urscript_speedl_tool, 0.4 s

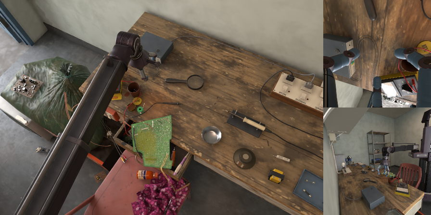R -165 935 693, 10 97 23, -82 21 -53, 73, tips 0 -44 146, 38 22 146, -38 22 146. Camera 1059, -9 88 46, 100 10 0

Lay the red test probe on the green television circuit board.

speedl(in_tool([0.001, 0.005, 0.003, -0.02, 0.01, 0.23]), a=5)
rq_move(119)
set_thumb([0.000, -0.004, 0.000])
set_index([0.005, 0.002, 0.000])
set_middle([-0.004, 0.002, 0.000])
